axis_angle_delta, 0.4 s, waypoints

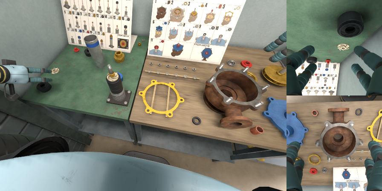R 402 -299 1120, 0 0 -100, 0 100 0, 112, tips 19 -66 131, 19 66 131, -19 66 131, -19 -66 131. L 359 531 908, 63 12 -77, -20 98 -1, 66, tips 19 41 131, 19 -41 131, -19 -41 131, -19 41 131. Base. Camera 119 15 1291, 52 11 -85, 21 -98 0

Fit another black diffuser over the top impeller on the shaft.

right position: 0.0 0.0 0.0; rotation: -0.11 -0.99 0.01 0.1; index: 0.0 0.0 0.0
left position: -0.3 3.5 -2.3; rotation: 0.05 0.02 1.00 8.5; gripper: 6.7; thumb: 0.0 0.0 0.0; index: 0.0 0.0 0.0; middle: 0.0 0.0 0.0; ring: 0.0 0.0 0.0
base: 0.0 0.0 0.0
